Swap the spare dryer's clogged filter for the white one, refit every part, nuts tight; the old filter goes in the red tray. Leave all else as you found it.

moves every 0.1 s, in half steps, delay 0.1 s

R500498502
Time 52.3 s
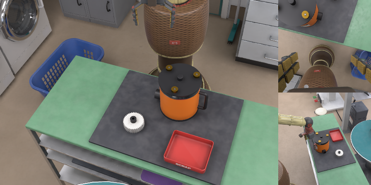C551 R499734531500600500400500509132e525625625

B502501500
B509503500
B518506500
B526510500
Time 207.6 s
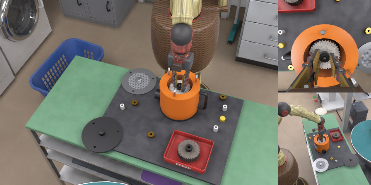C551 R524777482500600500407500538025e534639562

R498508502
R498508502
R500506502500500500510
R500502502
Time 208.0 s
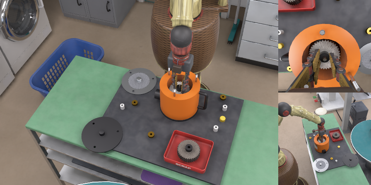C551 R524778482500600500407500538025e533640561

hold
hold
hold
hold
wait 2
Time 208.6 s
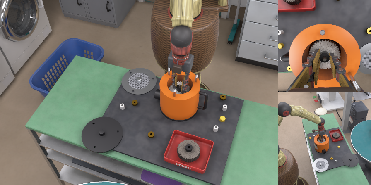C551 R524779482500600500407500538026e533640560

hold
hold
hold
hold
R498478504
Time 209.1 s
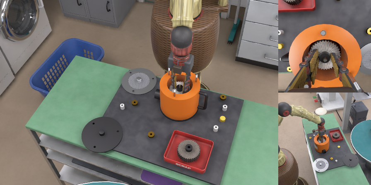C551 R524779482500600500407500538035e533640560

R498456504
R498430504
R498420504
R498414502
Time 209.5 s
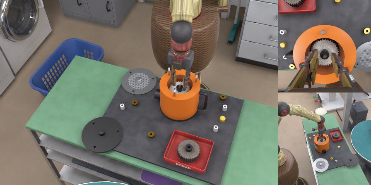C551 R524769483500600500407500538035e534635567

R504418498500500500509
R537426484
R572438465
R603464451
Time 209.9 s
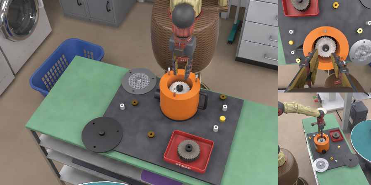C551 R529753480500600499407500538035e537632571

R617488444
R621512442
R613532445
R592570458
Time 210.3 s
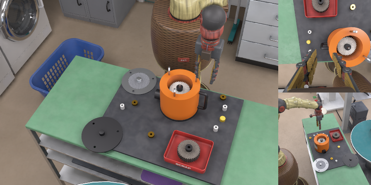C551 R553752468499600500407499538044e545637560

R568602469
R543624482
R527628487
R512624495
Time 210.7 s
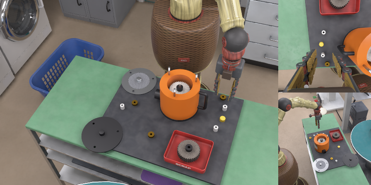C551 R567774461499600501407499538044e552648546

R506608498
R500582502
R498556504
R496526504
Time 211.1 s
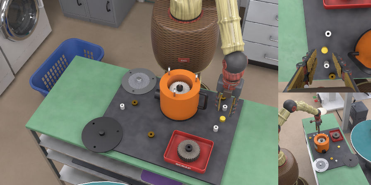C551 R569796461500600500407499538044e553656538

hold
hold
hold
R500522502500500500490
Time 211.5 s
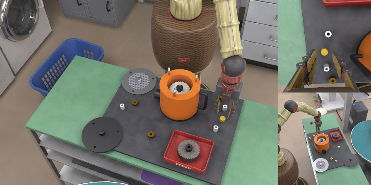C551 R568797461500600500407500538044e553656538

R500544502
R500552502
R498536500
R498518502
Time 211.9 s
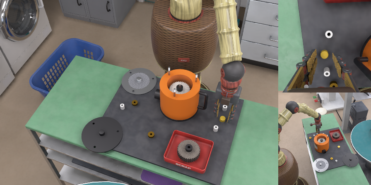C551 R569806460500600500407500538041e554662533

R498502504498500498462
hold
hold
hold
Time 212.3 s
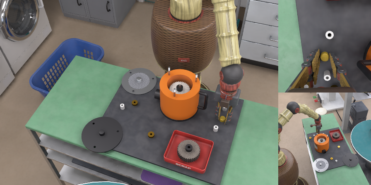C551 R569807461501600500407501538023e554662533

hold
hold
hold
hold
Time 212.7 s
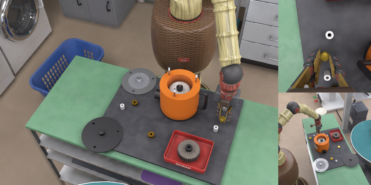C551 R569807461500600500407500538022e554662533

hold
hold
R498468502
R498436502
R498400502
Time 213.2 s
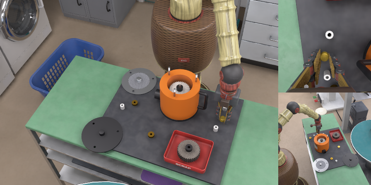C551 R569801460501600499407501538022e554659536

R494384506
R490372508
R486368509
R477370513
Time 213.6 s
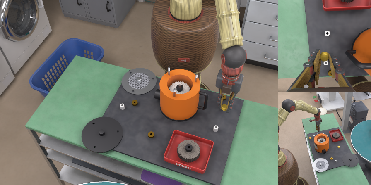C551 R567780461501600499407501538022e551646548

R465372518
R447384527
R426400536
R404436547
